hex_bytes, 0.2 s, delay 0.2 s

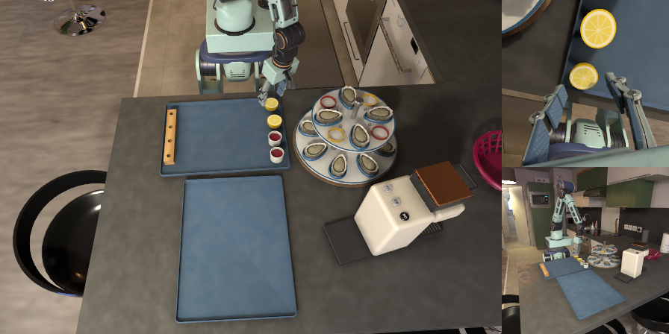R 63 901 870, -13 98 16, -80 -1 -59, 67. Base. Camera 973, -1 84 54, 100 1 0

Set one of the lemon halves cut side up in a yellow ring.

81280486C800800800847800800800
